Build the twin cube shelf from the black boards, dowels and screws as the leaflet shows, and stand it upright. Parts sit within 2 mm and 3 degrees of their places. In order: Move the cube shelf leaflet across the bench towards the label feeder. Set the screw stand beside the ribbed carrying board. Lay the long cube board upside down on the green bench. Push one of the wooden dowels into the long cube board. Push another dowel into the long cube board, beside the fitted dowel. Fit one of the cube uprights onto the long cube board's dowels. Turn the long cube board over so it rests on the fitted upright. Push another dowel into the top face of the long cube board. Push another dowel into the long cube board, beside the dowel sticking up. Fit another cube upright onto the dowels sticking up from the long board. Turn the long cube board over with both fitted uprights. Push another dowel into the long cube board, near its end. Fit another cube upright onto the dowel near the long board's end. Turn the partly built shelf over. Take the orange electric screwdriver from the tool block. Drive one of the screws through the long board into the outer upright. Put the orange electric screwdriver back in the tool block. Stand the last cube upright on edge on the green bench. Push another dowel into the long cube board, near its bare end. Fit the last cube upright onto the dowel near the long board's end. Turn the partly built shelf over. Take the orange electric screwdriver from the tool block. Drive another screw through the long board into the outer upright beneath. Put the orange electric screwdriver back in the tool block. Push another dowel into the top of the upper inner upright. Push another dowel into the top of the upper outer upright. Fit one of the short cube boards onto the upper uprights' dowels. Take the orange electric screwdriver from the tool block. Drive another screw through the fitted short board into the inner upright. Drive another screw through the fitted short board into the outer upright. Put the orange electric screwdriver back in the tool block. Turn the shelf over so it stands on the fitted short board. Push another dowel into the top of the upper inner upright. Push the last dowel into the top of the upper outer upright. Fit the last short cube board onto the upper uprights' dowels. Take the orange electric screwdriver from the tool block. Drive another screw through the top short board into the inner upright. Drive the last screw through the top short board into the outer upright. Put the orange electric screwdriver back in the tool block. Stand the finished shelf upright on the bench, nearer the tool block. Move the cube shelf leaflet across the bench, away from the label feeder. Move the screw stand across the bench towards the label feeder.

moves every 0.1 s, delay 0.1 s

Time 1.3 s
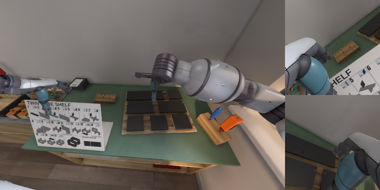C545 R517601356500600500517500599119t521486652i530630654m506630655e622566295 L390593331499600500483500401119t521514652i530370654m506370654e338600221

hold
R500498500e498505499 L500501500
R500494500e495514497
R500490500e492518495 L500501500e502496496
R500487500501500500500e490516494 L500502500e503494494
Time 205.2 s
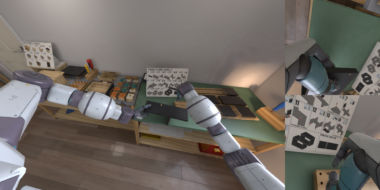C545 R582660399502600505556495583004t524541633i526576635m509555593e610630268 L511659371580500560500400500010t521463654i529433654m506432653e379568328

R520518511500515499500
R516522508500511499500e491501508
R510523505500507499500
R505521503
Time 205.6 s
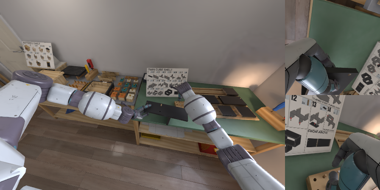C545 R590668403503600504570495571004t524541633i526576635m509555593e605631272 L511659371580500560500400500010t521463654i529433654m506432653e379568328

R502514501500501499500
R501508500
R500502500
hold
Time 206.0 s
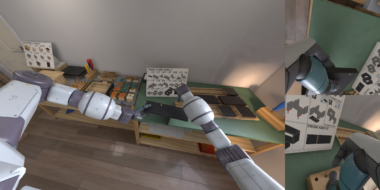C545 R591673404504600503571495570004t524541633i526576635m509555593e603632272 L511659371580500560500400500010t521463654i529433654m506432653e379568328

hold
hold
R500503500 L500501500
R500506500
R500511500500501500500 L500501500
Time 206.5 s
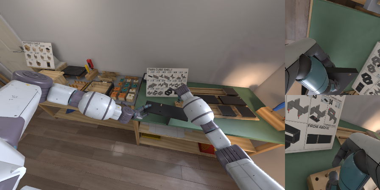C545 R591674404504600503571495570004t524541633i526576635m509555593e603632272 L511659371580500560500400500010t521463654i529433654m506432653e379568328

R501513500
R501515500
R501513500
R500510500
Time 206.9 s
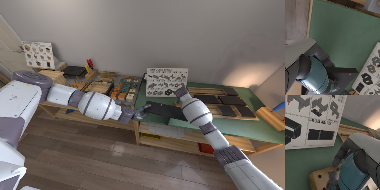C545 R591680404504600503572495569004t524541633i526576635m509555593e601634271 L511659371580500560500400500010t521463654i529433654m506432653e379568328

R500507500
R500505500
hold
hold
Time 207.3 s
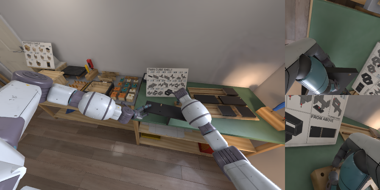C545 R591682404504600503572495569004t524541633i526576635m509555593e601634271 L511659371580500560500400500010t521463654i529433654m506432653e379568328

hold
hold
hold
Rt500504500i501496500
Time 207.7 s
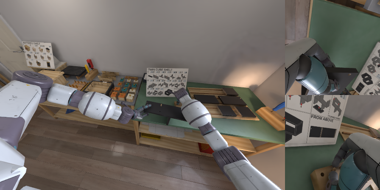C545 R591682404504600503572495569004t524541633i526576635m509555593e601634271 L511659371580500560500400500010t521463654i529433654m506432653e379568328

hold
Rt500504500i501495500
Rt500503500i500496500
Rt500503500i500496500
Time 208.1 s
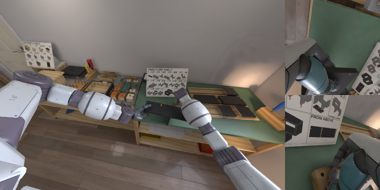C545 R591682404504600503572495569000t524545633i527571635m509555593e601634271 L511659371580500560500400500010t521463654i529433654m506432653e379568328

Rt500499500i499500500
Rt500501499i500498499m500500498
Rt501504497i501496497m500499496
Rt501505497
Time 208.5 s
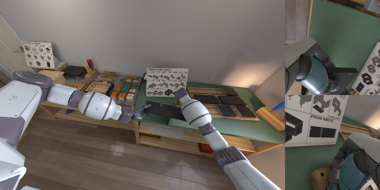C545 R591682404504600503572495569000t524545633i527570635m509555592e601634271 L511659371580500560500400500010t521463654i529433654m506432653e379568328

Rt501506498i501495498m500500496
Rm500500496
Rm500500496
Ri501495498m500500496
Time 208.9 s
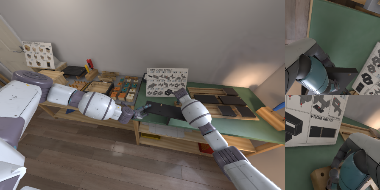C545 R591682404504600503572495569000t524546633i527569635m509554586e601634271 L511659371580500560500400500010t521463654i529433654m506432653e379568328

Ri501494498m500500496
hold
R500499500m500500496
R500498500
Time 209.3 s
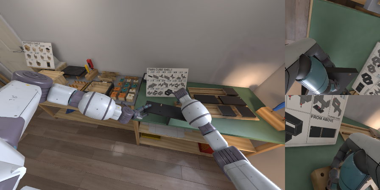C545 R591682404504600503572495569000t524546633i528569635m509554582e601634271 L511659371580500560500400500010t521463654i529433654m506432653e379568328

R500495500
R500493500t501506497m500502499
R500489500
R500487500e506496501
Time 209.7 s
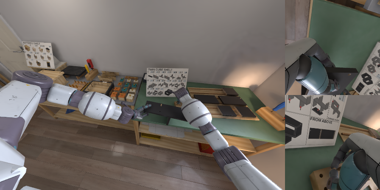C545 R591679404504600504572495569000t524546633i528569635m509556579e601634271 L511659371580500560500400500010t521463654i529433654m506432653e379568328

R499482499500499500500e508495501
R497479498500498500500e508495500
R492475494500495500500
R486473489500491500500
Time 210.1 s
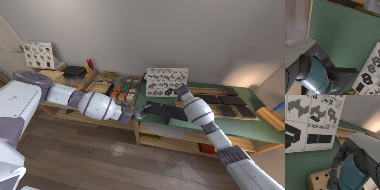C545 R590671403504600504571494571000t524546633i528569635m509556579e603632271 L511659370580500560500400500010t521463654i529433654m506432653e379568327

R480474484500487500500
R476475481500484501500
R474477480500483501500
R473479479500482501500
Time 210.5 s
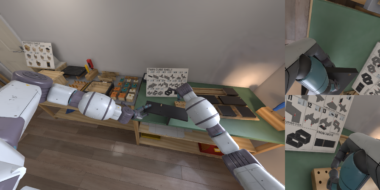C545 R582661396504600506556493583000t524546633i528569635m509556579e609631267 L511659371580500560500400500010t521463654i529433654m506432653e379568328

R473480479500482501500
R472481479500482501500e517493489
R472481479500482501500
R473483479500482501500
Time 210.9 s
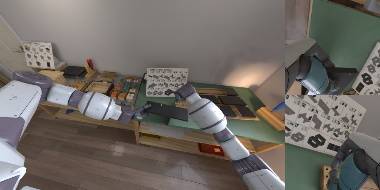C545 R570653388502600507533492594000t524546633i528569635m509556579e615630262 L511659371580500560500400500010t521463654i529433654m506432653e379568328

R473485479500482501500
R472487479500482501500
R472488479499482501500
R473490479499481501500
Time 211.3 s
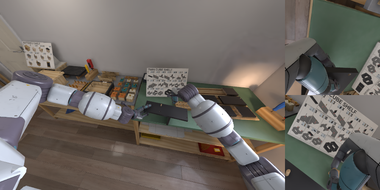C545 R559646379501600508509492599000t524546633i528569635m509556579e620628258 L511659371580500560500400500010t521463654i529433654m506432653e379568328

R473491479500481501500
R473493479500482501500
R472494479500482501500
R473495479500482501500
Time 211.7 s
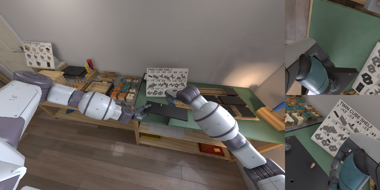C545 R548643371499600509483491598000t524546633i528569635m509556579e624626256 L511659371580500560500400500010t521463654i529433654m506432653e379568328

R473497480500482501500
R474498480500483501500
R477502483500485501500
R482508486499488501500
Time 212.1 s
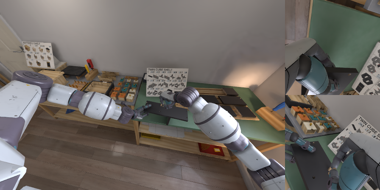C545 R536642361496600509458490590000t524546633i528569635m509556579e626624255 L511659371580500560500400500010t521463654i529433654m506432653e379568328

R488512491499492500500
R493513495500495500500
R497510499500498501500
R500506500
